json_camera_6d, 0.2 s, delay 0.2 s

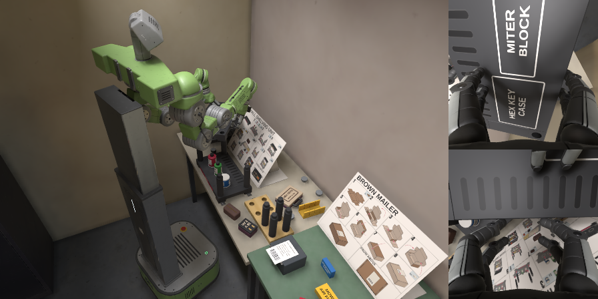R 73 -156 1823, -23 73 65, 29 -58 76, 55, tips 19 -35 147, 18 35 146, -18 35 146, -18 -35 146. L -78 -213 1886, 21 80 56, -94 0 34, 126, tips 18 72 147, 18 -72 147, -18 -72 147, -18 72 147. Base. Camera 2022, -3 -78 -62
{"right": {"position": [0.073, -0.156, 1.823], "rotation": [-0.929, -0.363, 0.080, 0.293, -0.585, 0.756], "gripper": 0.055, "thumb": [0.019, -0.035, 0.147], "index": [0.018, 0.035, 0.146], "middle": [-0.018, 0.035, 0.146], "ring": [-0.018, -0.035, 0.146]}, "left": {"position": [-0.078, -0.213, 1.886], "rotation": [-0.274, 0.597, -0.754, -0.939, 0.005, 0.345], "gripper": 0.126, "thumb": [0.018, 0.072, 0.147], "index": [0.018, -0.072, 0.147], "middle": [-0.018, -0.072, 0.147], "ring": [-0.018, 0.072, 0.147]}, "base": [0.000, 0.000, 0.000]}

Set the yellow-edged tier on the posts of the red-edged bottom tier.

{"right": {"position": [0.064, -0.159, 1.826], "rotation": [-0.930, -0.363, 0.050, 0.273, -0.596, 0.755], "gripper": 0.057, "thumb": [0.020, -0.035, 0.147], "index": [0.018, 0.038, 0.147], "middle": [-0.018, 0.035, 0.146], "ring": [-0.018, -0.036, 0.146]}, "left": {"position": [-0.072, -0.213, 1.880], "rotation": [-0.272, 0.593, -0.758, -0.935, 0.023, 0.353], "gripper": 0.114, "thumb": [0.018, 0.048, 0.152], "index": [0.018, -0.072, 0.146], "middle": [-0.018, -0.072, 0.146], "ring": [-0.018, 0.050, 0.152]}, "base": [-0.005, -0.008, 0.004]}
